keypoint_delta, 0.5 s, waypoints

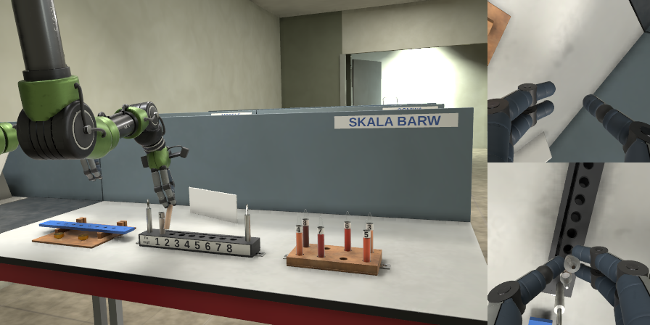R -205 238 1142, 22 97 -10, -7 -9 -99, 6, tips 0 -11 145, 12 12 146, -12 12 147. L -503 197 1452, 15 87 48, -17 -45 88, 30, tips 0 24 145, 12 -23 147, -12 -23 147. Base. Camera 363, 0 12 99, 100 4 0

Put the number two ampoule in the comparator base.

R501504499498500495499502508t500510496i500492497m500489495 L501500499500501497498497504t500500501i500499500m500499500 B500500500
